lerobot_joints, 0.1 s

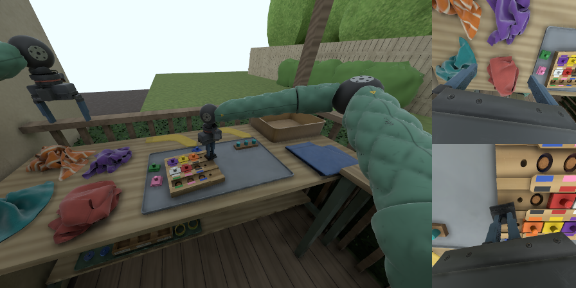R joints 107 34 -110 104 -79 76 40, 755 -81 882, 0 0 -100, -45 89 0, 14. L joints 116 63 -98 99 104 -103 36, 739 451 1107, 0 0 -100, 0 -100 0, 110. Torso joints 531. Camera 146 -12 1314, 84 -14 -53, -16 -99 0
{"right_j1.pos": 106.8, "right_j2.pos": 33.9, "right_j3.pos": -110.5, "right_j4.pos": 104.4, "right_j5.pos": -79.3, "right_j6.pos": 76.0, "right_j7.pos": 40.2, "right_grip.pos": 13, "left_j1.pos": 116.0, "left_j2.pos": 63.2, "left_j3.pos": -98.2, "left_j4.pos": 98.9, "left_j5.pos": 103.8, "left_j6.pos": -102.8, "left_j7.pos": 36.5, "left_grip.pos": 100, "t1.pos": 530.5}

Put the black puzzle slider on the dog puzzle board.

{"right_j1.pos": 107.4, "right_j2.pos": 33.9, "right_j3.pos": -111.2, "right_j4.pos": 106.8, "right_j5.pos": -79.4, "right_j6.pos": 75.2, "right_j7.pos": 50.7, "right_grip.pos": 0, "left_j1.pos": 116.0, "left_j2.pos": 63.1, "left_j3.pos": -98.2, "left_j4.pos": 98.9, "left_j5.pos": 103.8, "left_j6.pos": -102.9, "left_j7.pos": 36.4, "left_grip.pos": 100, "t1.pos": 530.2}
